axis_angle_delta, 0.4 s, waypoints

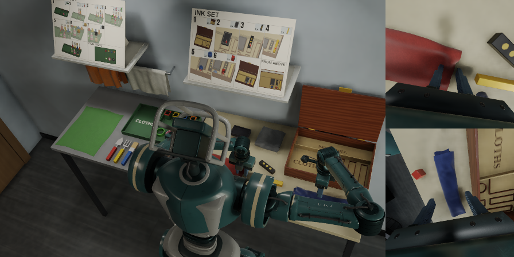R 336 -381 112, 0 0 -100, 100 0 0, 73. L 368 -24 14, 0 6 -100, -5 -100 -6, 31. Base. Camera -568 -419 1512, 56 36 -75, 39 -91 -15

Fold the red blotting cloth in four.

right position: 0.0 0.0 0.0
left position: 0.1 0.7 -0.3; rotation: 1.00 0.05 -0.05 2.3; gripper: 1.5
base: 0.0 0.0 0.0
